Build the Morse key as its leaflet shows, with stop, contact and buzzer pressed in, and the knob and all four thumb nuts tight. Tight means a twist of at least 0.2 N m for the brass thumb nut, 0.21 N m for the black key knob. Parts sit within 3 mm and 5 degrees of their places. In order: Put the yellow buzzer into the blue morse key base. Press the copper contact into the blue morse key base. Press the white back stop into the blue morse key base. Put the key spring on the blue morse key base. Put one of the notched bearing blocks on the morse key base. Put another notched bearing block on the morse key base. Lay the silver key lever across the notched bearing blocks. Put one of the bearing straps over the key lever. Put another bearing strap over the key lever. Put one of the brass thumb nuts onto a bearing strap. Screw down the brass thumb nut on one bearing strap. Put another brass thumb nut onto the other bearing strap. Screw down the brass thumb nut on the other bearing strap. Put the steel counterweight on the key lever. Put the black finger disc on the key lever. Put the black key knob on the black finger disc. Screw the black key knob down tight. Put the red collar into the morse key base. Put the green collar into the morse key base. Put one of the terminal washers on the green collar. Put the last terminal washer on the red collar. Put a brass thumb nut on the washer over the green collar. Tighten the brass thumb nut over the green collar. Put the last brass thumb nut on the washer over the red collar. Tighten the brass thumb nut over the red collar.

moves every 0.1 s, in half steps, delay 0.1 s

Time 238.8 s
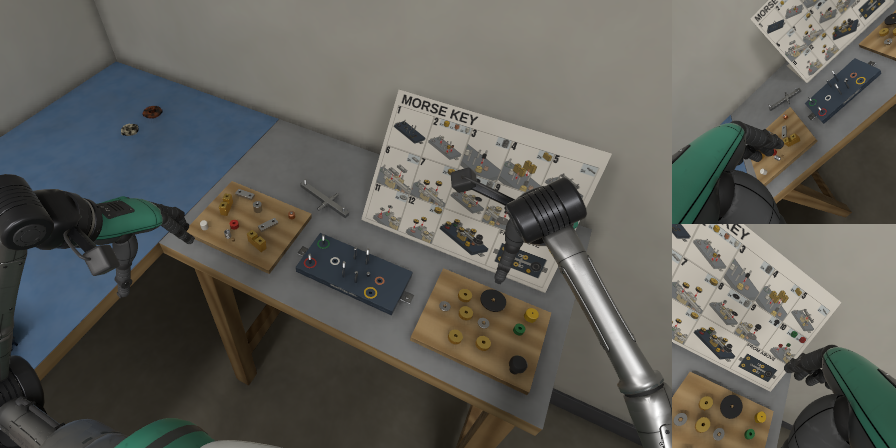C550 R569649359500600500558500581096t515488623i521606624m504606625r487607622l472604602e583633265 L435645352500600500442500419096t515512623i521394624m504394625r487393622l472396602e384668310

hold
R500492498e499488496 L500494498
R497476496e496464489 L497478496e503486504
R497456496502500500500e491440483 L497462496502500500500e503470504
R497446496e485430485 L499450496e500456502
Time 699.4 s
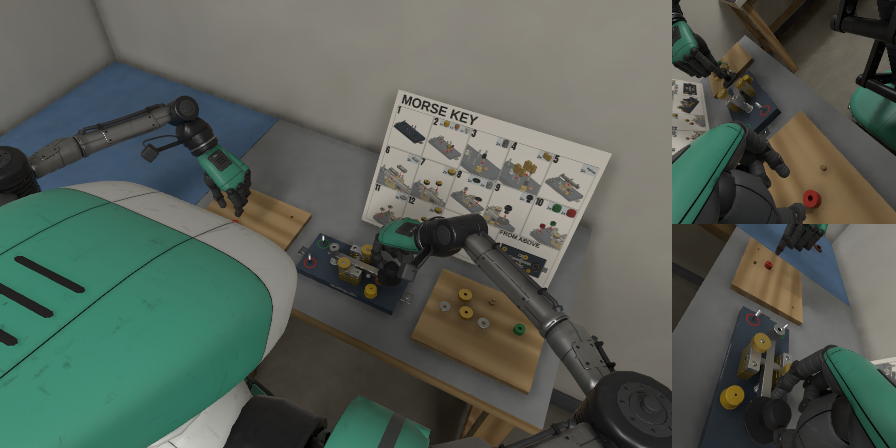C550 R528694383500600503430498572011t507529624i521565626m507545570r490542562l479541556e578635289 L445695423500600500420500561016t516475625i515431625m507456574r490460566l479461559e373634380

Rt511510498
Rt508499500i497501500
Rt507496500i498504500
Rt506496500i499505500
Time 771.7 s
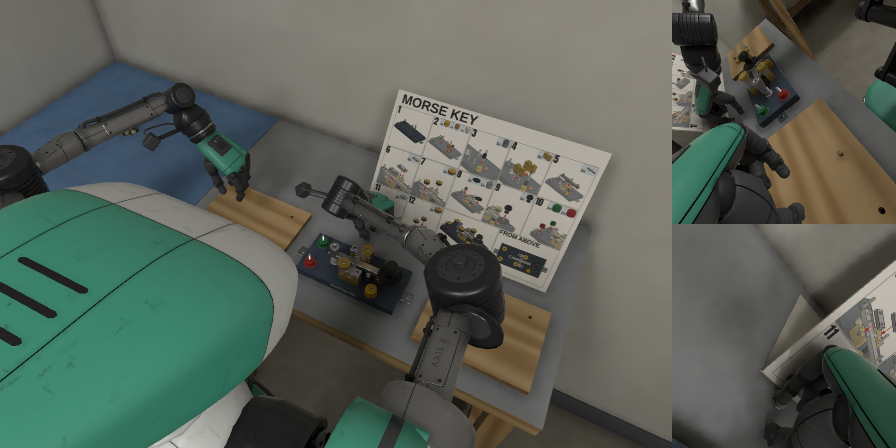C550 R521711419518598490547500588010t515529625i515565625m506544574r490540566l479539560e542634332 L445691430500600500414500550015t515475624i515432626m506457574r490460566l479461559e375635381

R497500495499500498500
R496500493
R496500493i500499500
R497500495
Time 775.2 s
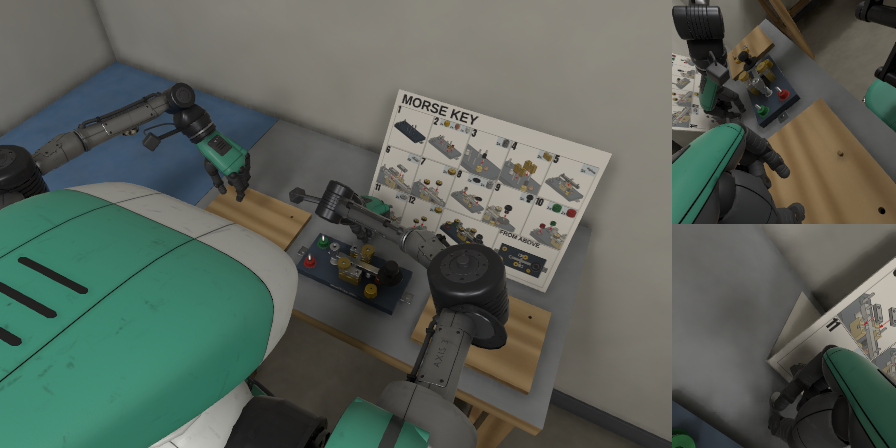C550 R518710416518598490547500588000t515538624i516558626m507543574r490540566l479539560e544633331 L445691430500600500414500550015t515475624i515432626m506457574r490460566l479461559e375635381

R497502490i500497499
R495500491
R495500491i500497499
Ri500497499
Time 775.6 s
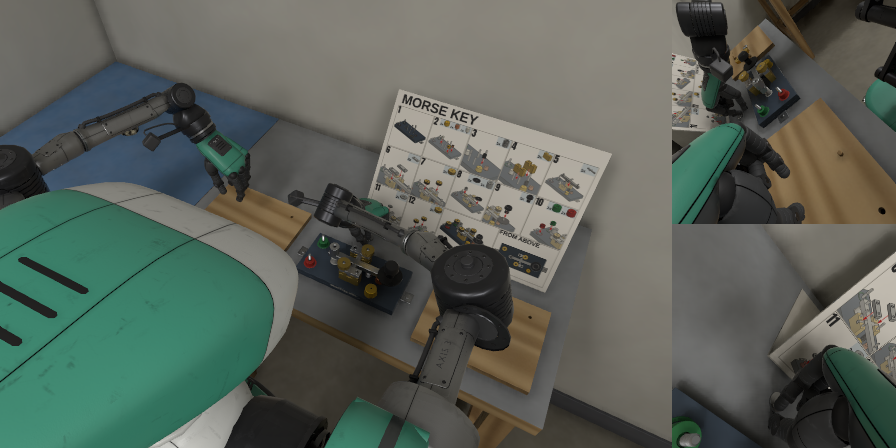C550 R518710414518598490548500588000t515538624i516557626m507543574r490540566l479539560e544633331 L445691430500600500414500550015t515475624i515432626m506457574r490460566l479461559e375635381

R498500496
Ri500499500
R499500498i500501500
hold
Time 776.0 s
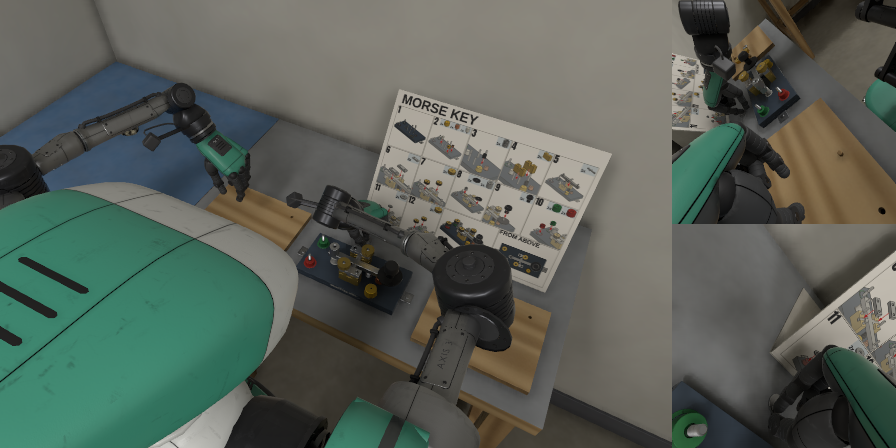C550 R517711413518598490547500588000t515538624i516556625m507543574r490540566l479539560e545633331 L445691430500600500414500550015t515475624i515432626m506457574r490460566l479461559e375635381

hold
hold
Ri500500501
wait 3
R503500501i500501500
R503498501
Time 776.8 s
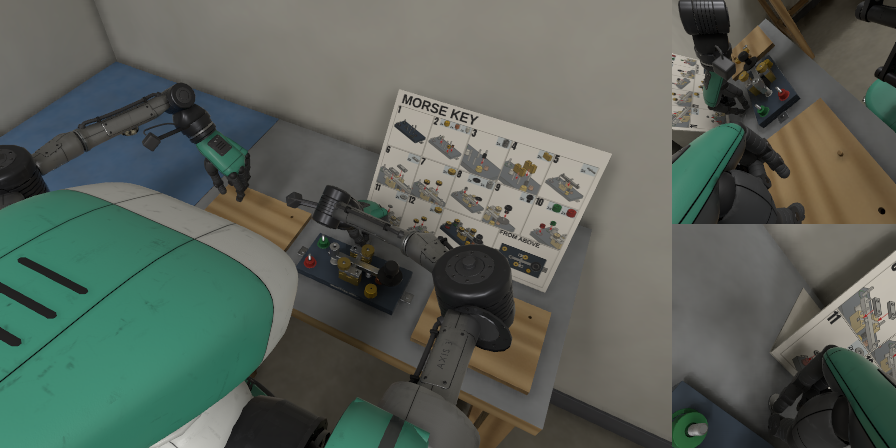C550 R517710413518598490547500588000t515538624i516555626m507543574r490540566l479539560e545633331 L445691430500600500414500550015t515475624i515432626m506457574r490460566l479461559e375635381

hold
R500496500
hold
R499496498
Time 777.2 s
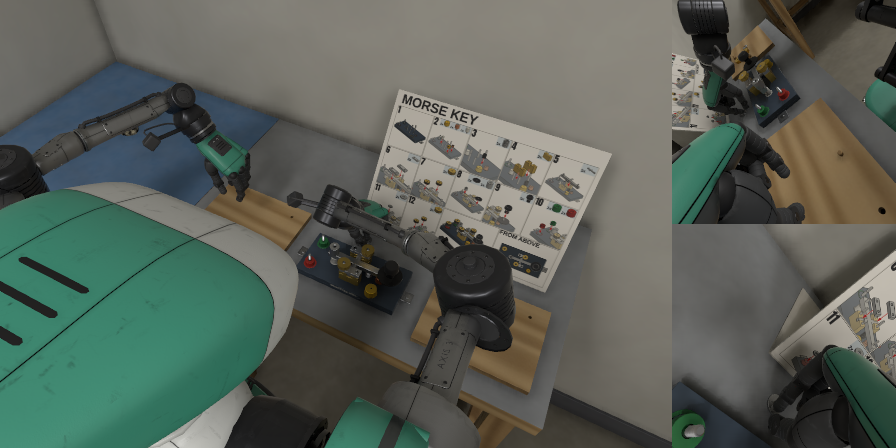C550 R518710413518598490547500588000t515538624i516556626m507543574r490540566l479539560e545633331 L445691430500600500414500550015t515475624i515432626m506457574r490460566l479461559e375635381

R499496498
R500496500
R500496500
R500494500e498490501
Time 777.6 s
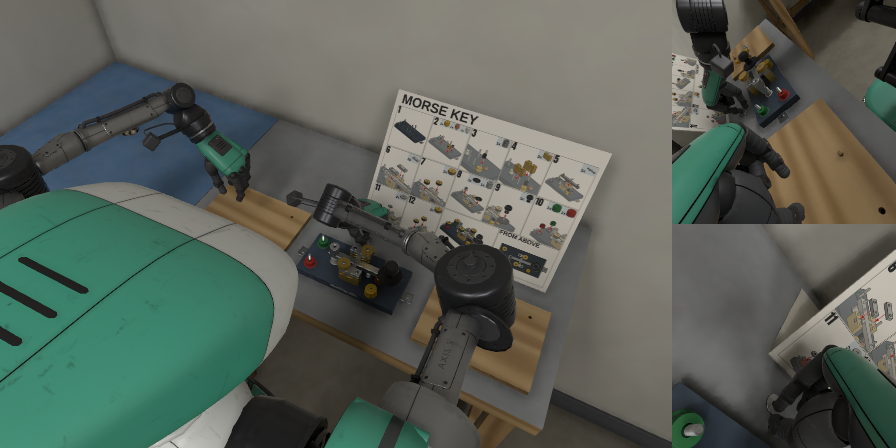C550 R518710413518598490547500588000t515538624i516556626m507543574r490540566l479539560e545633331 L445691430500600500414500550015t515475624i515432626m506457574r490460566l479461559e375635381

R500494500
R499494498
R499496498
R500494500
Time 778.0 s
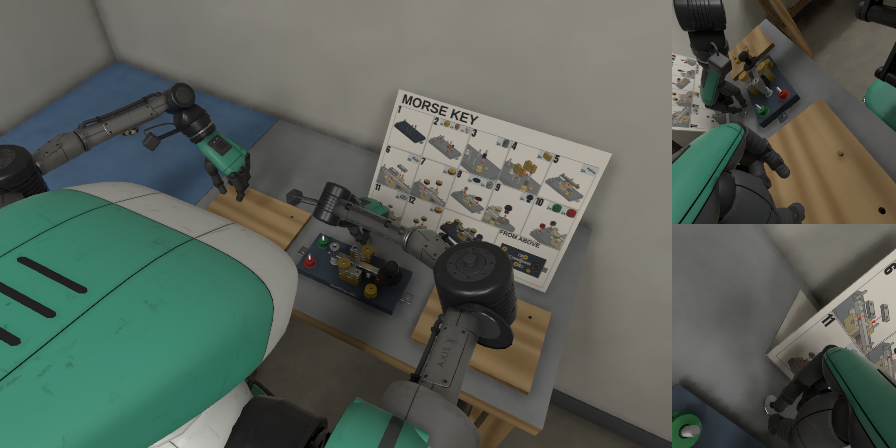C550 R517708413518598490547500588000t515538624i516556626m507543574r490540566l479539560e545631331 L445691430500600500414500550015t515475624i515432626m506457574r490460566l479461559e375635381

hold
R500496500500498500500
R499494498501488502500
R499492498502476504500
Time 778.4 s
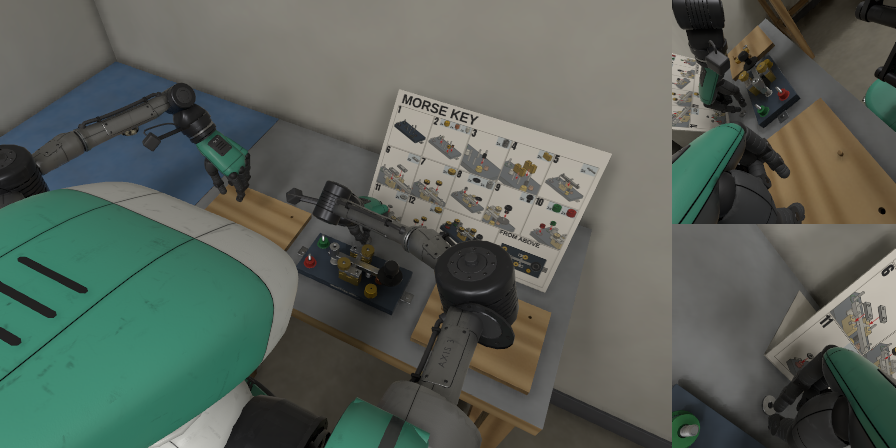C550 R517708413518598490546500589000t515538624i516556626m507543574r490540566l479539560e546631330 L445691430500600500414500550015t515475624i515432626m506457574r490460566l479461559e375635381

R499494498502468504500
R501494497502466504500
R502494499502466504500
R502494499500466504500e526490480
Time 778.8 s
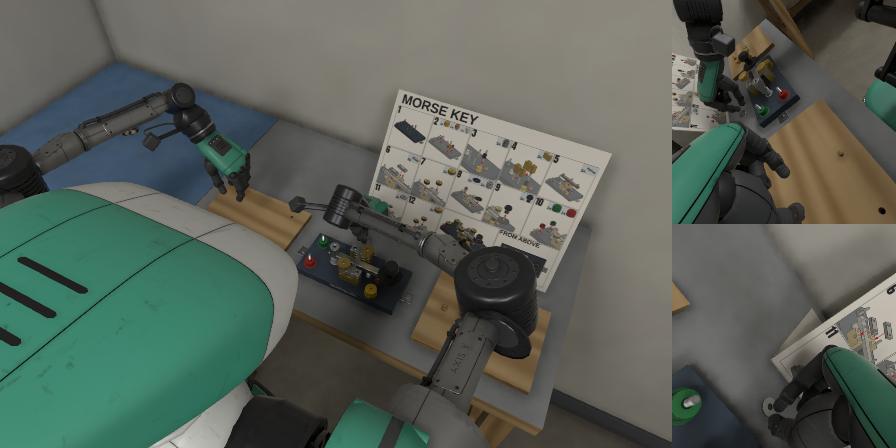C550 R517706413518598496524500597000t515538624i516556626m507543574r490540566l479539560e552630326 L445691430500600500414500550015t515475624i515432626m506457574r490460566l479461559e375635381

R502494499500466504500
R500492500501466506500
R500494500501466506500
R502496499500466504500
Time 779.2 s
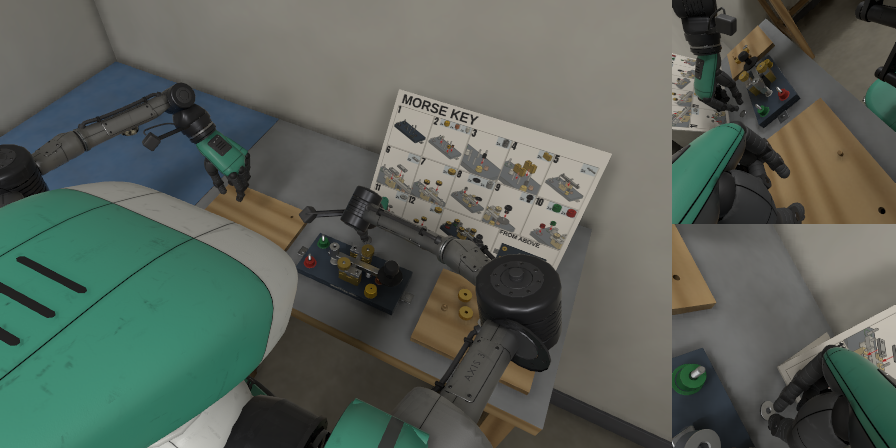C550 R517705413515599500498500600000t515538624i516556626m507543574r490540566l479539560e557628322 L445691430500600500414500550015t515475624i515432626m506457574r490460566l479461559e375635381

R501496497500466504500
R502494499498466505500
R500494500498466505500
R503494501497468504500e506500495
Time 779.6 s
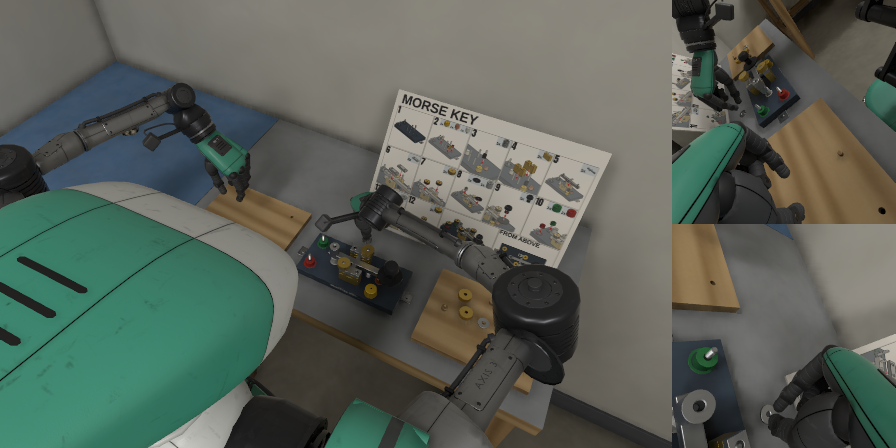C550 R517704413511599503473500596000t515538624i516556626m507543574r490540566l479539560e560629319 L445691430500600500414500550015t515475624i515432626m506457574r490460566l479461559e375635381

R503496501497466504500
R504496503499466503500
R504496503500466504500
R504496503498466505500
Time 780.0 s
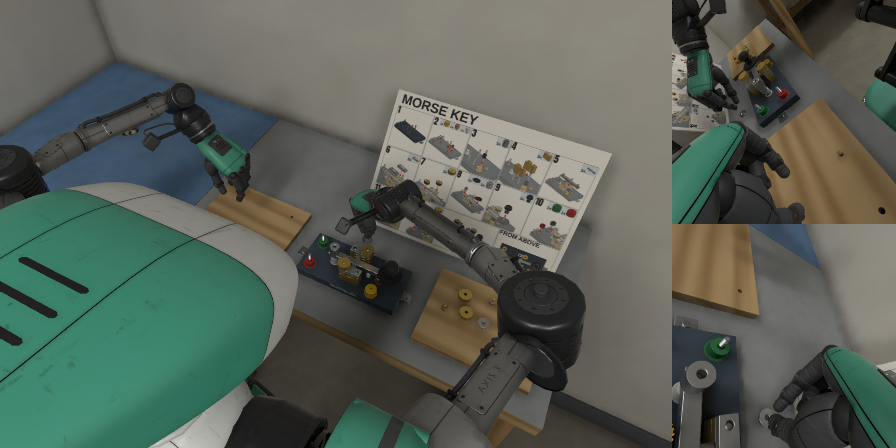C550 R518703414508600504450501586000t515538624i516556626m507543574r490540566l479539560e561632318 L445691430500600500414500550015t515475624i515432626m506457574r490460566l479461559e375635381

R504498503497466504500
R502496504496466502500
R502496504496468502500
R500498504497468504500
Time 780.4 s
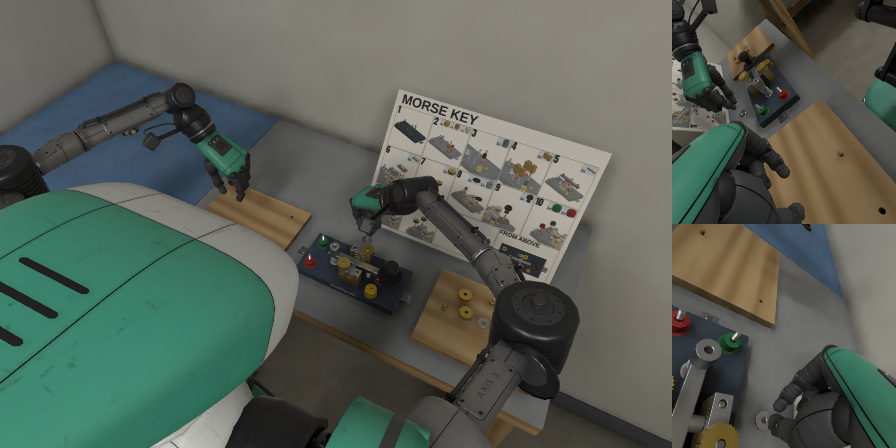C550 R518702414504600503430501571000t515538624i516556626m507543574r490540566l479539560e559638320 L445691430500600500414500550015t515475624i515432626m506457574r490460566l479461559e375635381

R500500504499470503500
R502500504499472503500
R503500501498476501500
R500502500496478502500
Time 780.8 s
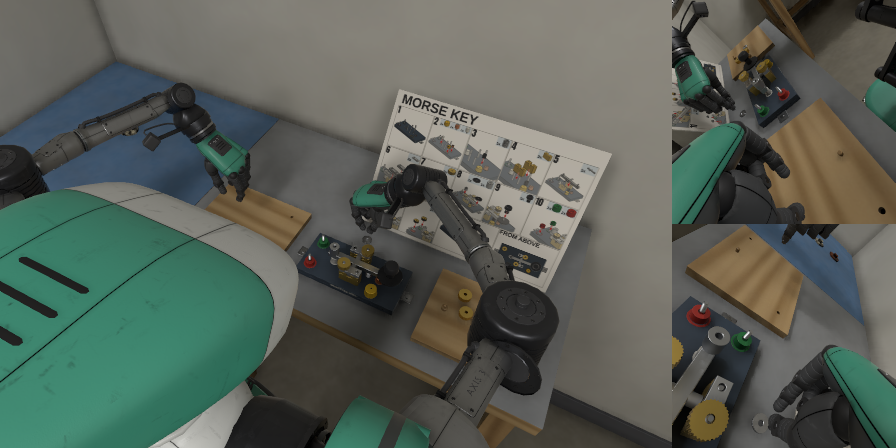C550 R518702415501600503416500554000t515538624i516556626m507543574r490540566l479539560e554641323 L445691430500600500414500550015t515475624i515432626m506457574r490460566l479461559e375635381

R501502502498480501500
R503504501498482501500
R502502499497484499500
R500502500497486499500
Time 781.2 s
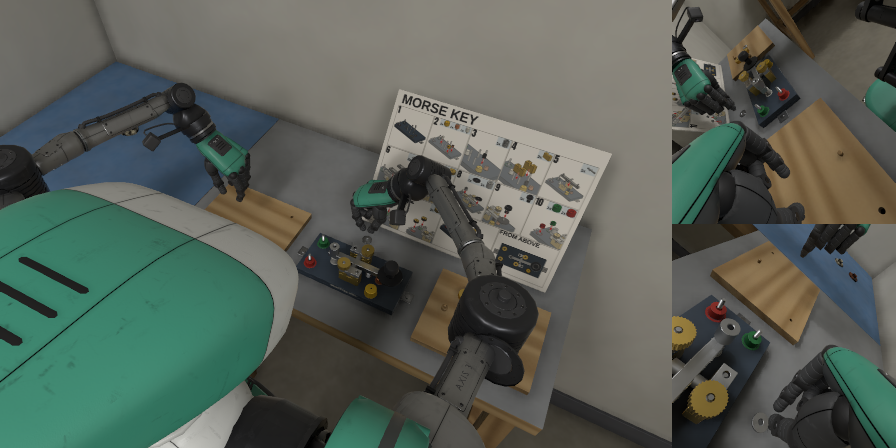C550 R519703415500600501409500541000t515538624i516556626m507543574r490540566l479539560e549643327 L445691430500600500414500550015t515475624i515432626m506457574r490460566l479461559e375635381

R500500500498488501500
R499500498498488501500
R499500498500492500500
R500500500500494500500
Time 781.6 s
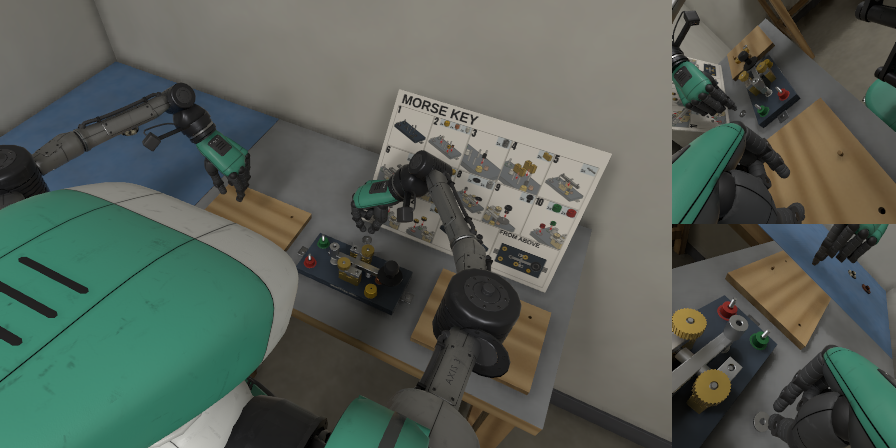C550 R519703415500600500405500533000t515538624i516556626m507543574r490540566l479539560e546643329 L445691430500600500414500550015t515475624i515432626m506457574r490460566l479461559e375635381

hold
R500500500500498500500
R498500501500498500500
hold
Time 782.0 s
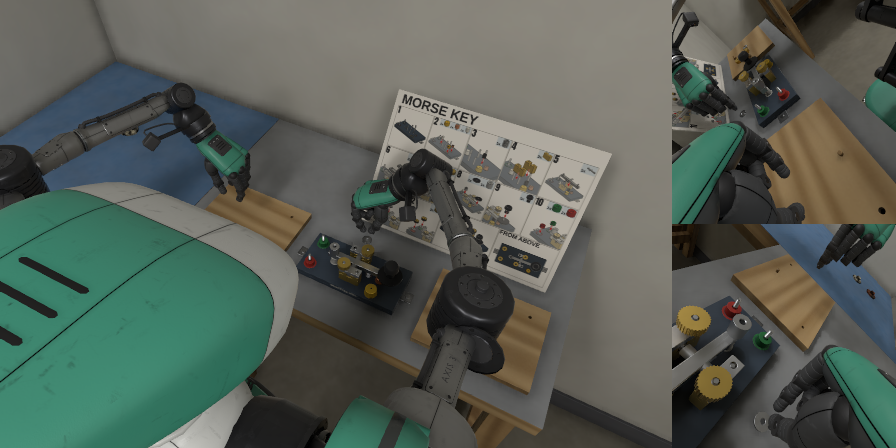C550 R519704415500600500405500530000t515538624i516556626m507543574r490540566l479539560e544643330 L445691430500600500414500550015t515475624i515432626m506457574r490460566l479461559e375635381

hold
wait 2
Rt500494502i499507502
Rt500481503i498523503
Rt500463501i499533501
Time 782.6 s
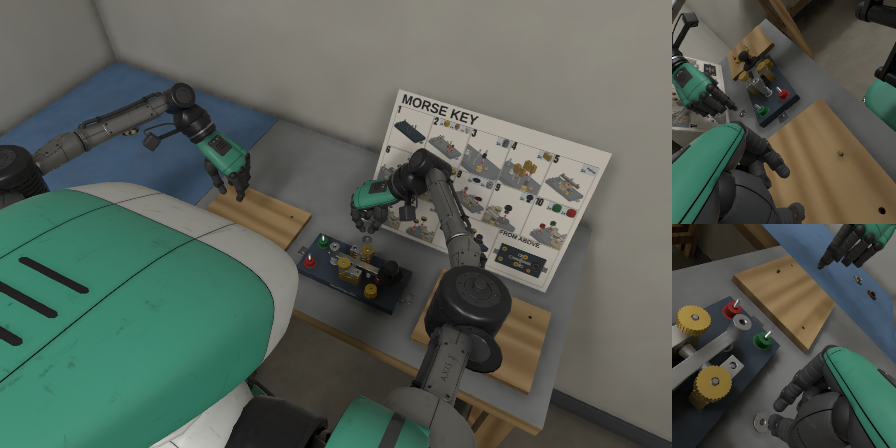C550 R519704415500600500405500530002t515535625i516561627m507543574r490540566l479539560e544643330 L445691430500600500414500550015t515475624i515432626m506457574r490460566l479461559e375635381

Rt500461498i500534497
Rt501472497i501523497
Ri501516496
Rt500492498
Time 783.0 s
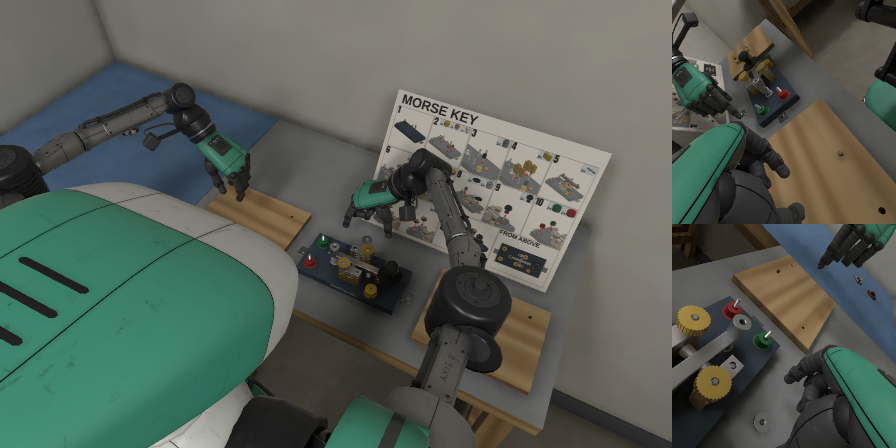C550 R519704415500600500405500530063t515494625i515599626m507543574r490540566l479539560e544643330 L445691430500600500414500550015t515475624i515432626m506457574r490460566l479461559e375635381

hold
hold
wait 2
Rt500509501i499490501
Rt500514501i499484500
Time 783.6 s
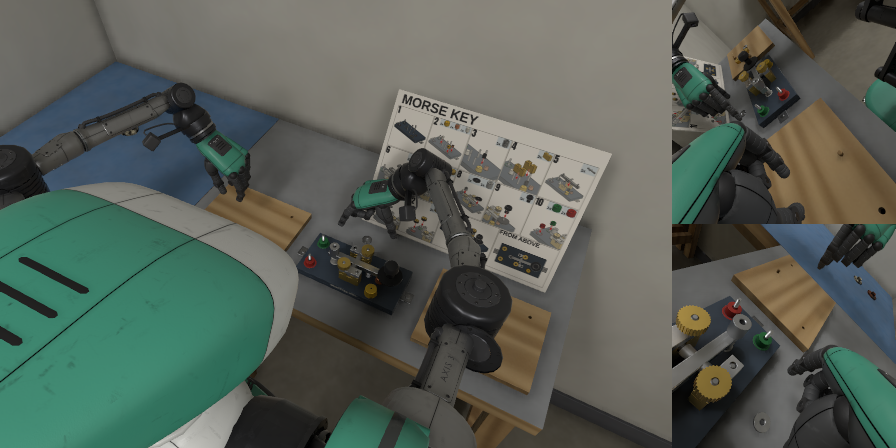C550 R519704415500600500405500530070t515488623i516605624m507543574r490540566l479539560e544643330 L445691430500600500414500550015t515475624i515432626m506457574r490460566l479461559e375635381

Rt500514499i500484495
Rt500511494i500486487
Rt500512487i501488485
Rt500511485i501490489
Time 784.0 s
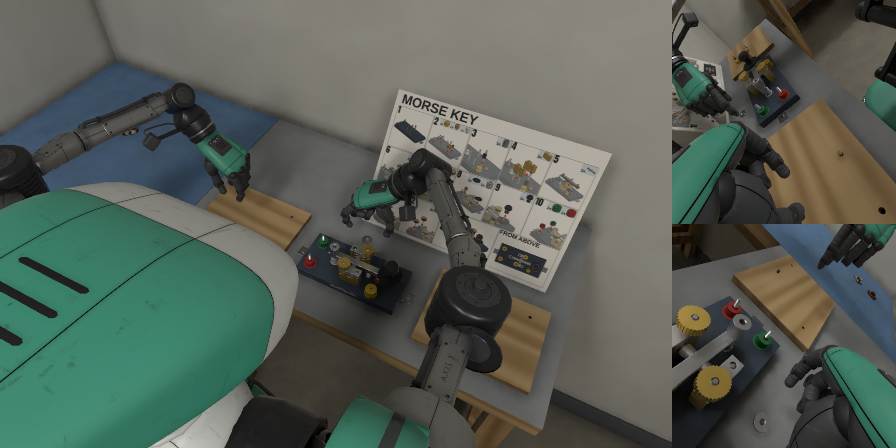C550 R519704415500600500405500530040t515507621i515581615m507543574r490540566l479539560e544643330 L445691430500600500414500550015t515475624i515432626m506457574r490460566l479461559e375635381

Rt501510488i502492495
Rt501507494i501498499
Rt500502498i500497500
Rt500503500i499500500
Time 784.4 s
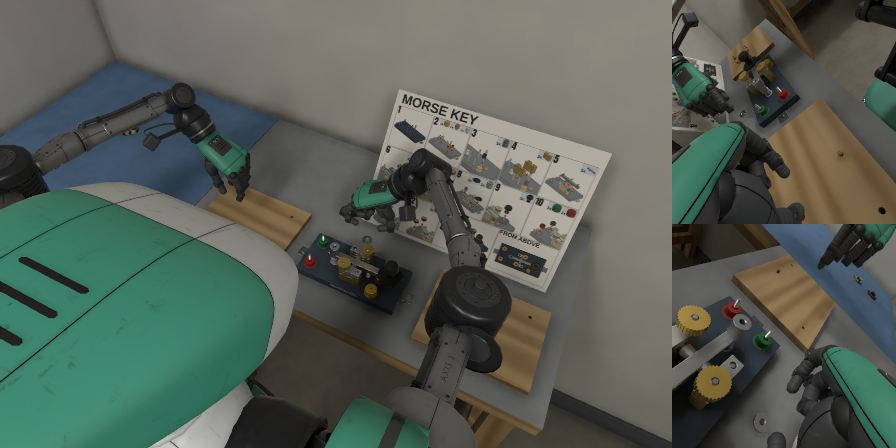C550 R519704415500600500405500530024t516519607i517573608m507543574r490540566l479539560e544643330 L445691430500600500414500550015t515475624i515432626m506457574r490460566l479461559e375635381

Ri500497499m500500499r500500499l500500499
Rt500499500i500499500m499500500r499500500l501500500
Rt500500499l500500501
Rt500502499i500498499m500500499r500500499l500500499
Rt501503500i500499500m501500500r501500500l500500501
